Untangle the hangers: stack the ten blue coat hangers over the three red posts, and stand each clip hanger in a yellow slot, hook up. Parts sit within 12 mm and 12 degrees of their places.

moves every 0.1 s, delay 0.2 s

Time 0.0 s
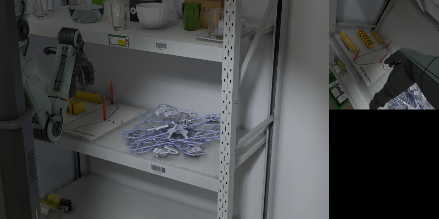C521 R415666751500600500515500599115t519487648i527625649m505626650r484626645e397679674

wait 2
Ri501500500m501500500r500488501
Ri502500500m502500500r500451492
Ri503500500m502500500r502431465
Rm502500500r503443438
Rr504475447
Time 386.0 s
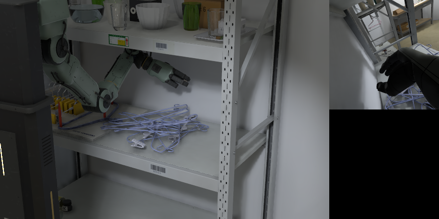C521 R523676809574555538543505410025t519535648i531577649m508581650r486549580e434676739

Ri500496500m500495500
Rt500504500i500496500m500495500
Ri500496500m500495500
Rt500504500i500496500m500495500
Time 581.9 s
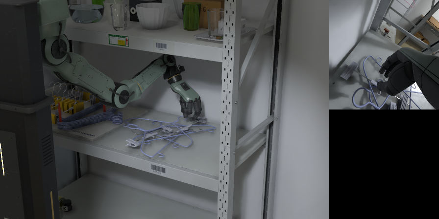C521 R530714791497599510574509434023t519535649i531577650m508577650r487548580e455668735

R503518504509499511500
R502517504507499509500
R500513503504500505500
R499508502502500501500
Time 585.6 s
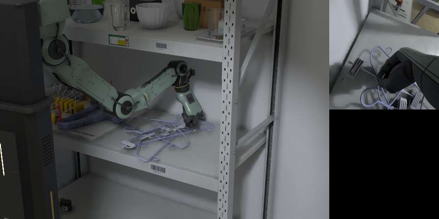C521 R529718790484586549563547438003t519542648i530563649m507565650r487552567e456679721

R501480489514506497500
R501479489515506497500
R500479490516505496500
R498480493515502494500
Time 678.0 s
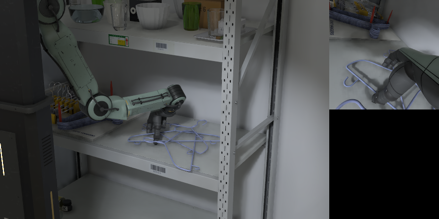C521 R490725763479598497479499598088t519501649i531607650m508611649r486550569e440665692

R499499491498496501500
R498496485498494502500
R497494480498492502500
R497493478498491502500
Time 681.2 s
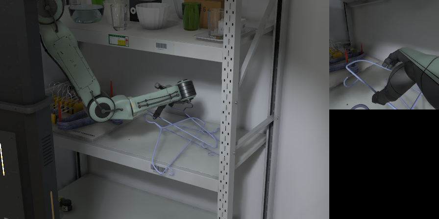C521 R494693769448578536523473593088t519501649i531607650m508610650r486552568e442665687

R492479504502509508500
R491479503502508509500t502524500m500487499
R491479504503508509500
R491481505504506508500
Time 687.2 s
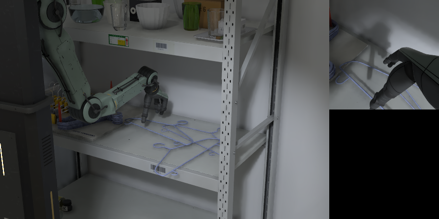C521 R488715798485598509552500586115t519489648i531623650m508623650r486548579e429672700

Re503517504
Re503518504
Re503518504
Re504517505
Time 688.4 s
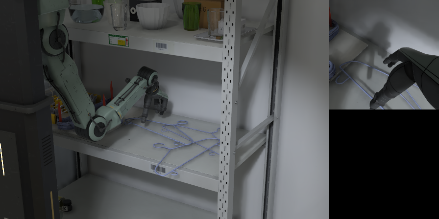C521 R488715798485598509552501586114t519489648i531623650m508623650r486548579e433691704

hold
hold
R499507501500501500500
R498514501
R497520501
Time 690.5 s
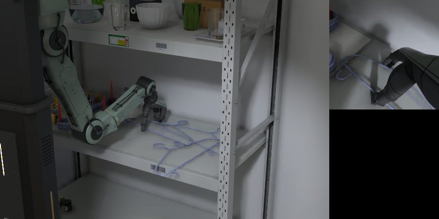C521 R486725799485599509552500585099t519498648i531614650m509617650r486548579e430693701

Rt501521502i500492502m499492501r500500496
Rt501527501i499487502m499487501
Ri499487501m500487500r500500496
Rr500500497
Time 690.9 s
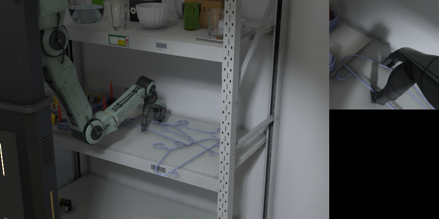C521 R486725799485598509552500585096t520500649i531614650m508617650r486548576e430693701

Rr500500497
Rr500501497
hold
Rr500501497
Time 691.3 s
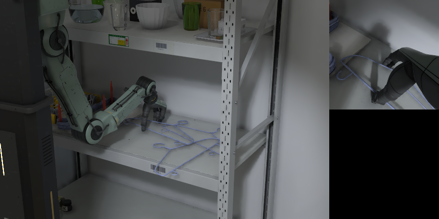C521 R486725799485598509552500585095t520501649i531614650m509617650r486549572e430693701

hold
Rr500501497
hold
hold
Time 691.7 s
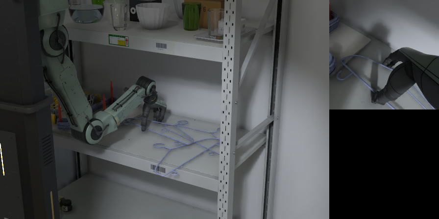C521 R486725799485598509552500585095t520501649i531614650m509617650r486550569e430693701

R500497500r500502499
R500491500
R501483500
R502478499
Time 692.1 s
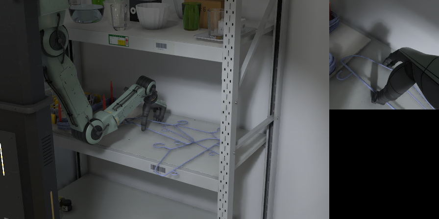C521 R486724799485598509552500585095t520501649i531614650m509617650r486552567e430692702

R503477498
R504479497
R504483498
R503487499
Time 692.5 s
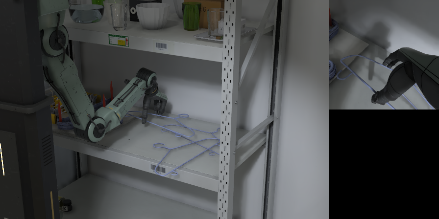C521 R487714798485598509552500585095t520501649i531614650m509617650r486552567e433691704

R502494499
hold
R500500500
hold
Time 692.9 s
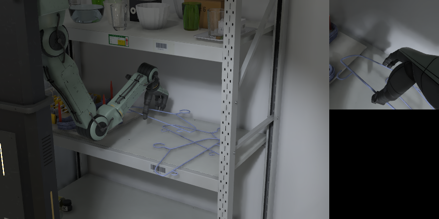C521 R488711797485598509552501585095t520501649i531614650m509617650r486552567e434690705

R500499500
R500494500e500495500
R500487500e499487500
R500481500e499481500
R499480500e499480499
R499483500e499483499
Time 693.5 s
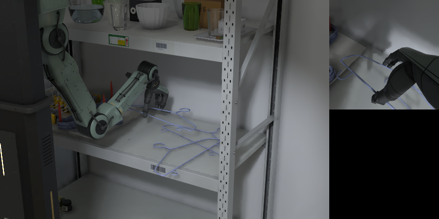C521 R488707797485598509552501585095t520501649i531614650m509617650r486552567e434685705

R500491500e499491499
hold
hold
hold
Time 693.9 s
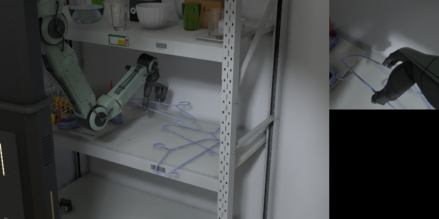C521 R488701797485598509552501585095t520501649i531614650m509617650r486552567e434680705

hold
R497498503500502498500
R493495508501506496500
R484491517502512492500
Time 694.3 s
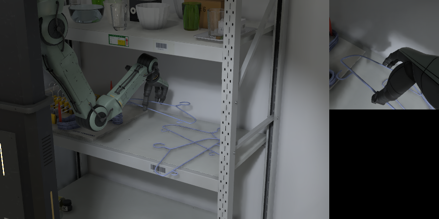C521 R488701798486599509554500584095t520501649i531614650m509617650r486552567e433681705

R477487525503517489500
R474484528504519487500
R475484528504519487500
R475485528504519487500
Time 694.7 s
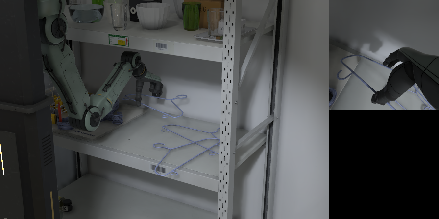C521 R480695808503599515571487569095t519501649i531614650m509617650r486552567e424682707

R475485529504519487500
R475485529504519487500
R474485530504520487500
R474485531504520487500
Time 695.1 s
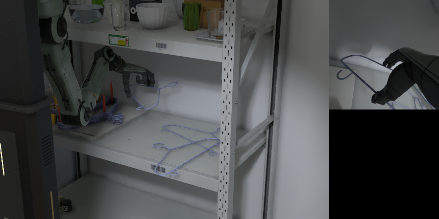C521 R470689820527595516584468544095t519501649i531614650m509617650r486552567e415679717

R474487529503519489500
R475489525503517492500
R472493520504517499500
R466500515505517510500
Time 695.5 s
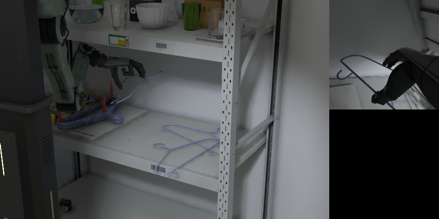C521 R460683833546588511586452516095t520501649i531614650m509617650r486552567e406669734

R461506512506517517500
R459509510507517520500
R459509509507516521500
R460510508507515522500
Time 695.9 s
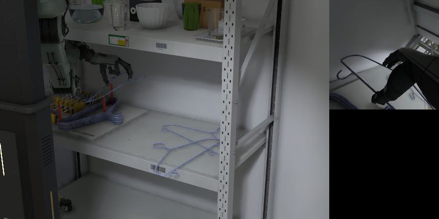C521 R442685839530595509595471488095t520501649i531614650m509617650r486552567e400656748

R468508506506513518500
R480504503503508511500
R490502502501503506500
hold
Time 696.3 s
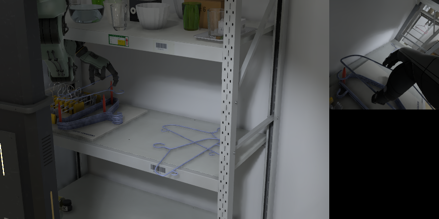C521 R427688841509599514595496468095t519501649i531614650m509617650r486552567e398648754

hold
R501499500500500501500
hold
hold
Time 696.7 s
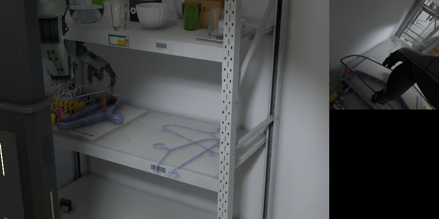C521 R426689842506599514594499467095t519501649i531614650m509617650r486552567e399647755

R501504500
R501510501501499501500
R501517501
R501522500
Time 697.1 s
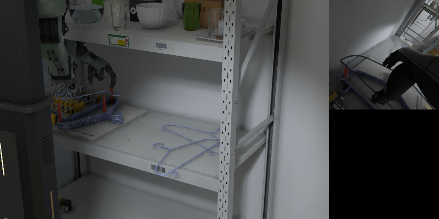C521 R427691842506599515595500468095t519501649i531614650m509617650r486552567e399648754

R500527500499500499500
R500528501499500498500
R499526501498500497500
R498525501497500496500
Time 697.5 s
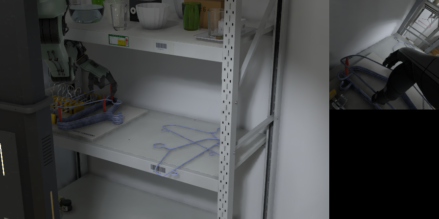C521 R427702842507599514595498468095t519501649i531614650m509617650r486552567e399648754

R498523501497500495500
R499518500498500496500
R501511500t501522499i500491500m499489499
R504506498500500499500t501521497i500492499m500492499
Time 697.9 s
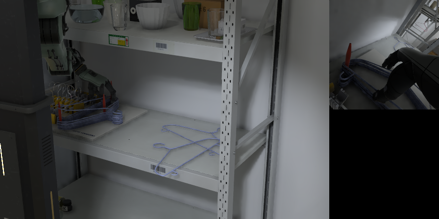C521 R426712843513599510594491468074t520511650i530603651m508606650r486552567e396641759

Rt500520497i500491499m500491499
R506501498t500523496i500490498m500489499
Rt500524496i500491499m500490499
Ri500494499
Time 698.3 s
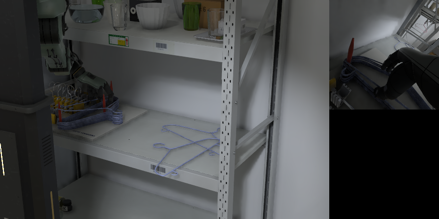C521 R425714843514598510594490469056t521518649i530591650m508594649r486552567e396639760

R508499497500501500500
hold
hold
hold
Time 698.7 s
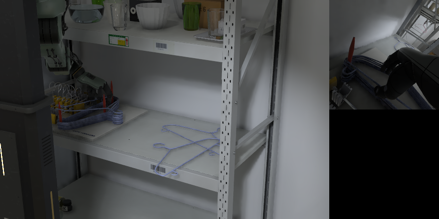C521 R425714843514598510594490468047t522521648i530586649m508588648r486552567e396639760

R501499499500500500500
hold
Rt500524495i500492499m500492499
Rt500523495
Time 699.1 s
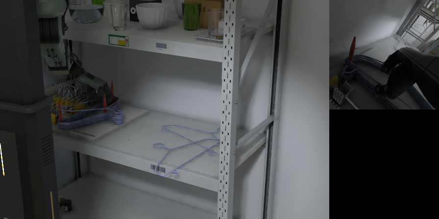C521 R424714843515598510594489468042t522525648i530586649m508588648r486552567e395638760

hold
R506499498
R507499498
hold
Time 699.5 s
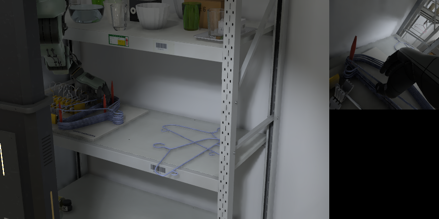C521 R424714843515598510594489469031t522529647i530578648m508580647r486552567e395638760

hold
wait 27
R501499499500500500500
hold
Rt499521495i500495499m500495499
